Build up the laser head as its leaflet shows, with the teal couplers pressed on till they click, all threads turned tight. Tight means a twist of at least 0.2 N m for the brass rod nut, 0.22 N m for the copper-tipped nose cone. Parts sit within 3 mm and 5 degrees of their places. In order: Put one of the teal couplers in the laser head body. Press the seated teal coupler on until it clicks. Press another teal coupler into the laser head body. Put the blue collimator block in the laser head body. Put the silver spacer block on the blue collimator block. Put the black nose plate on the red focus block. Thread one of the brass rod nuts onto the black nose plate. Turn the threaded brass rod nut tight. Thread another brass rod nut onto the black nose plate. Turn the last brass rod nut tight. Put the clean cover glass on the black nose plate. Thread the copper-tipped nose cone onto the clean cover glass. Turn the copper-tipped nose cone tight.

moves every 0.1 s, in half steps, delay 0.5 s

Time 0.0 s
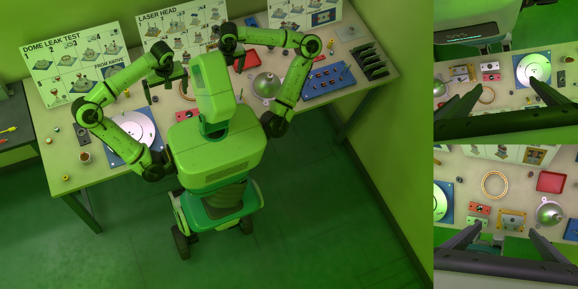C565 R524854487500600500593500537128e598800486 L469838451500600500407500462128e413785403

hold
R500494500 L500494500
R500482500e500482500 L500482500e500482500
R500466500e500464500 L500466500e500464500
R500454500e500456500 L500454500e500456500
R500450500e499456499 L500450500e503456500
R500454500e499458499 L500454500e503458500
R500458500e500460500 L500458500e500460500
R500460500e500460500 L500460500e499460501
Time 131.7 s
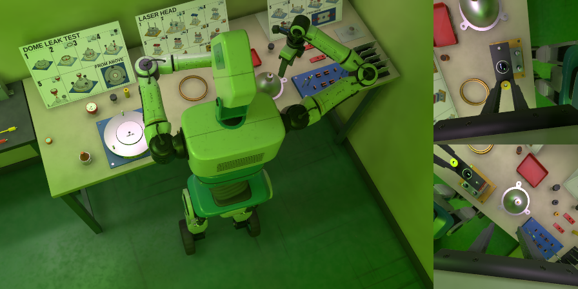C565 R589854497500600500558500582062e651813464 L524881481499600500523500403025e451817466

L501502501501548499500
L501500501500556500500
L501500501500556500500
L501500501500558500500
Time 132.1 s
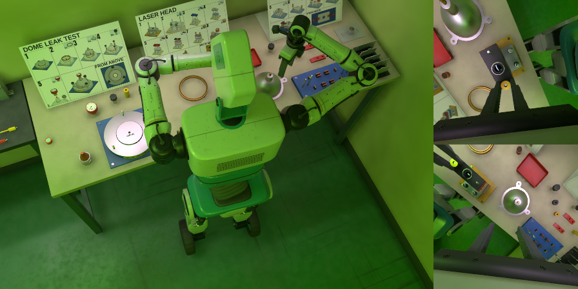C565 R589854497500600500558500582062e651813464 L524881481499600500507500400025e451817466

L501500501500558500500
L501500501500556500500
L500500503500556500500
L500500503501556499500
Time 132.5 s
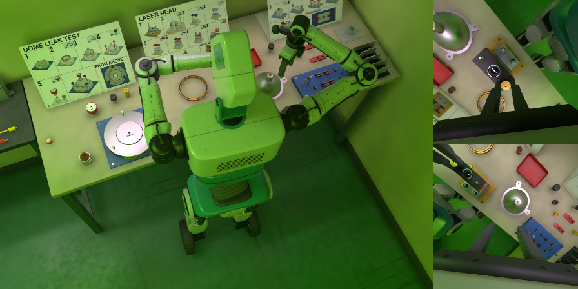C565 R589854497500600500558500582062e651813464 L524881481499600500470500405025e451818466

L500500503501556499500
L500500503500558500500
L500500503500558500500
L500500503500558500500
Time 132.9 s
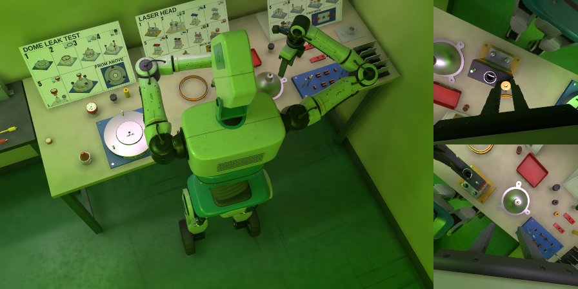C565 R589854497500600500558500582062e651813464 L524881480499600500434499425024e451819466

L501500501500556500500
L501500501500542500500
L503500500500528500500
L503500500500520500500
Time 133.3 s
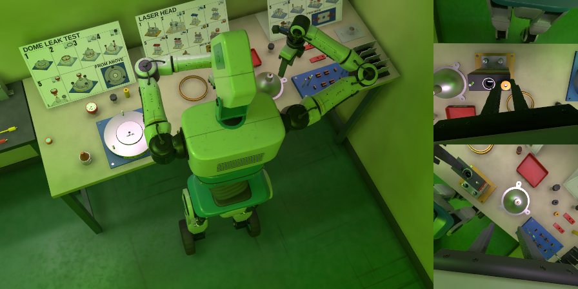C565 R589854497500600500558500582062e651813464 L524881480500600500409500458025e451819466

L501500499500518500500
L501500501500518500500
L501500501500522500500
L501500501501534499500
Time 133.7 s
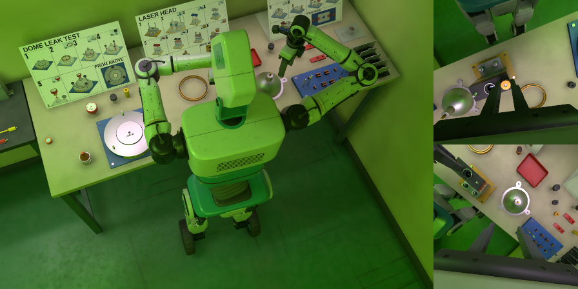C565 R589854497500600500558500582062e651813464 L524881481500600500401500489025e451820466

L501500499501548499500
L501500499500556500500
L501500499499552501500
L500500500499532501500
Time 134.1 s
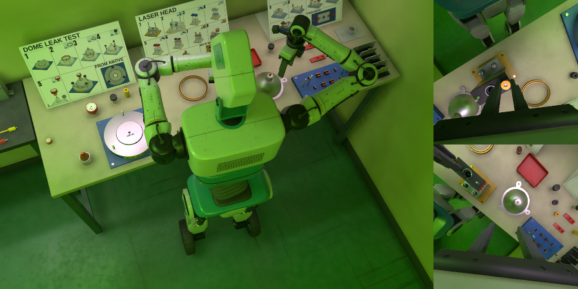C565 R589854497500600500558500582062e651813464 L524881481499600500400499503025e451820466

L500500500500512500500
hold
hold
hold
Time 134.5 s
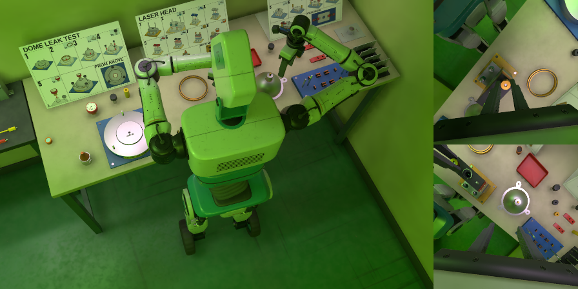C565 R589854497500600500558500582062e651813464 L524881481500600501408500539025e451820466

hold
hold
hold
hold
hold
L500500500500500500514
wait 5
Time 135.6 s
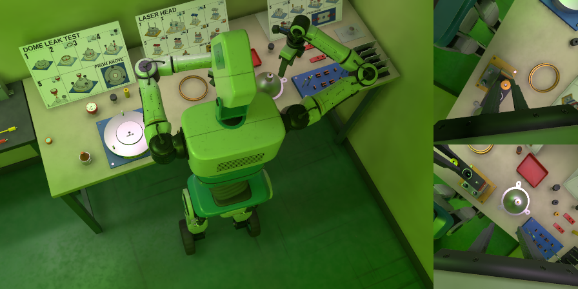C565 R589854497500600500558500582062e651813464 L524881481500600501410500544025e451820466

hold
L500500500500474500500
L500500500500426500500
L500500500500392500500
L500500500500382500500
L500500500500382500500
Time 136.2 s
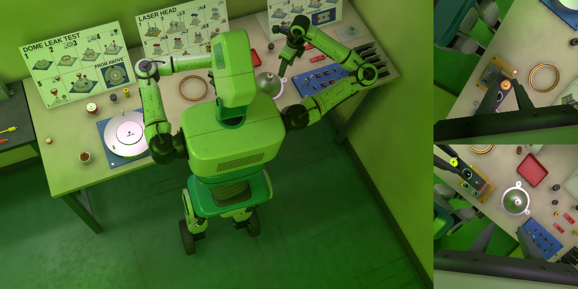C565 R589854497500600500558500582062e651813464 L524881481500600501410500544039e451820466

L500500500500382497500
L500500500500380497500
L500500500500380500500
L500500500500382500500
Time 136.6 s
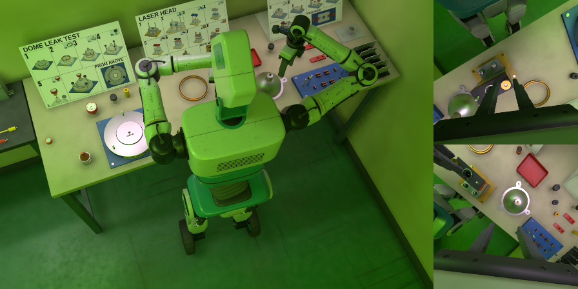C565 R589854497500600500558500582062e651813464 L524881481499600500403499476039e451819466

L501500499500382500500
L500500500499380499500
L500500500499380499500
L500500500500382500500
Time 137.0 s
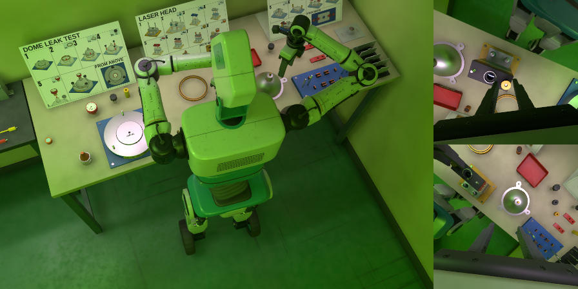C565 R589854497500600500558500582062e651813464 L524881481500600500459500409039e451818466

L500500500500382500500
L501498499500408500500
L500500500500456500500
L500500500
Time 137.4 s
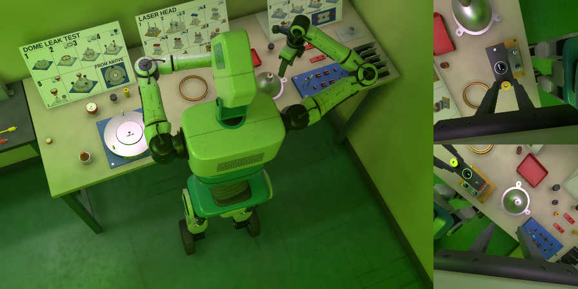C565 R589854497500600500558500582062e651813464 L524881481500600499546499411039e451817466

hold
hold
hold
L500500500500500500461
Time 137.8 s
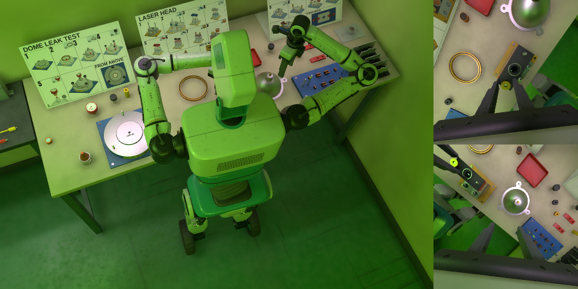C565 R589854497500600500558500582062e651813464 L524881481500600500590499456039e451816466

hold
hold
hold
hold
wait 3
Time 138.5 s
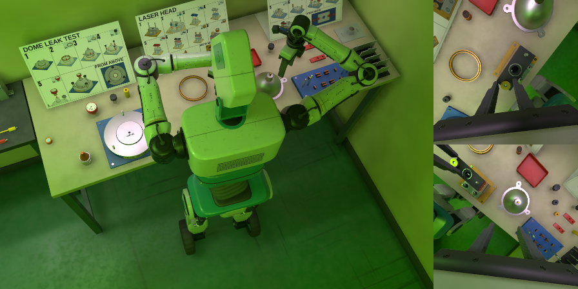C565 R589854497500600500558500582062e651813464 L524881481500600500590499456029e450816466

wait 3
L500500500500506500500
L500500500500518500500
L500500500500528500500
L500500500500532500500
L500500500500532500500
L500500500500498500500
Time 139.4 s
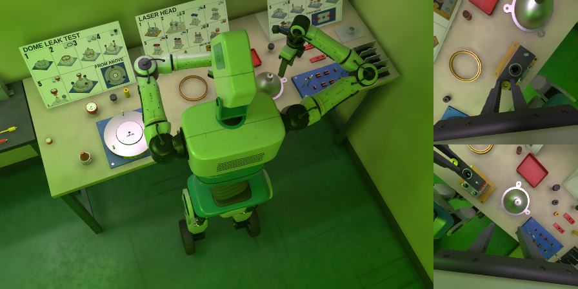C565 R589854497500600500558500582062e651813464 L524881481500600500589500454025e451816466

hold
hold
hold
hold
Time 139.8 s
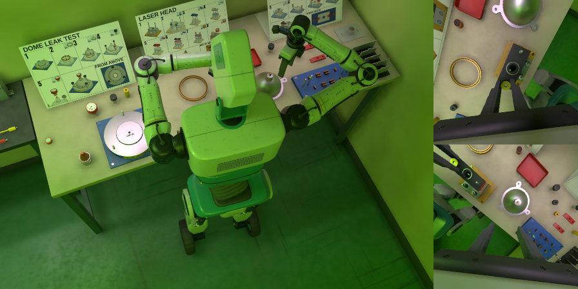C565 R589854497500600500558500582062e651813464 L524881481500600500577500437025e451816466

L500500500500500500515
hold
hold
hold
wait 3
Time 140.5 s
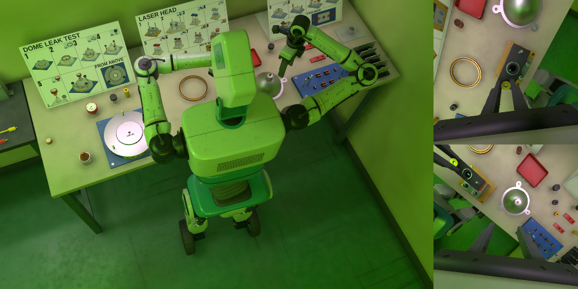C565 R589854497500600500558500582062e651813464 L524881481500600500581500441024e451816466

L500500500500496500500
hold
hold
hold
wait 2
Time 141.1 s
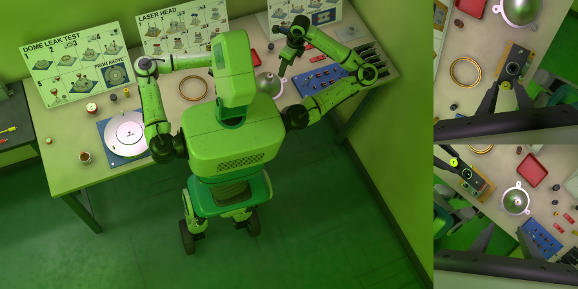C565 R589854497500600500558500582062e651813464 L524881481500600500582500442039e451816466

L500500500500500500460
hold
hold
hold
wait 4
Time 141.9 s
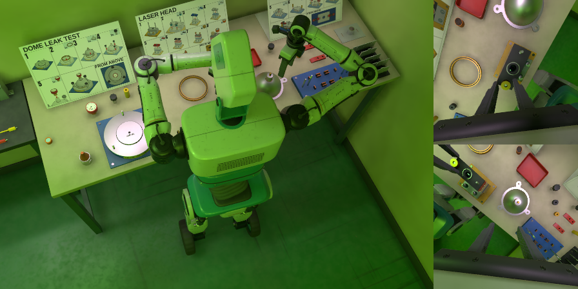C565 R589854497500600500558500582062e651813464 L524881481500600500582500443029e451816466

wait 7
L500500500500502500500
L500500500500510500500
L500500500500520500500
L500500500500522500500
L500500500500494500500
L500500500500486500500
hold
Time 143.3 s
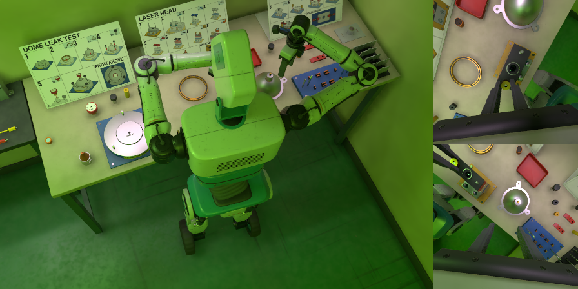C565 R589854497500600500558500582062e651813464 L524881481500600500581500441024e451816466

hold
hold
L500500500500500500515
hold
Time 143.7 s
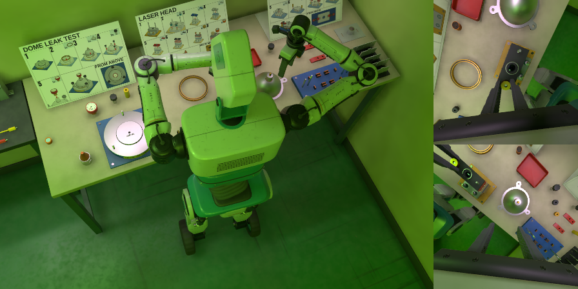C565 R589854497500600500558500582062e651813464 L524881481500600500580500440024e451816466

hold
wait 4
L500500500500500500495
hold
hold
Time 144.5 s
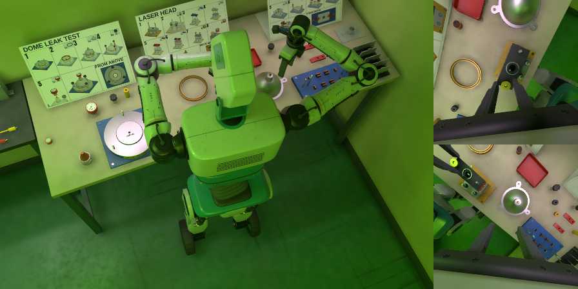C565 R589854497500600500558500582062e651813464 L524881481500600500580500440039e451816466

hold
R503502503500502500477 L500496500
R508508515500506500500 L499478499
R515516529500514500500 L489464499500500500505
R526524547500524500500 L456466499
R533532561500530500500 L422474497
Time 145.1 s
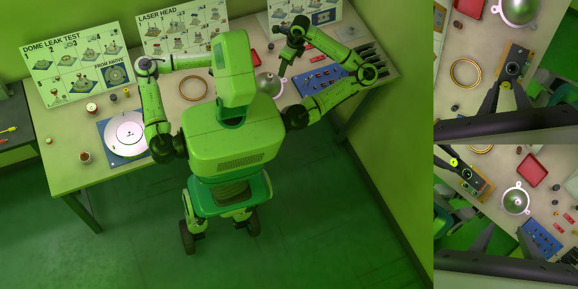C565 R589854497500600500558500582062e651813464 L524881481500600500580500440034e451816466

R536536570500532500500 L401484497
R538536573501534499500 L395494497
R540536575501536499500 L394496495
R538538573503536500500 L394496495
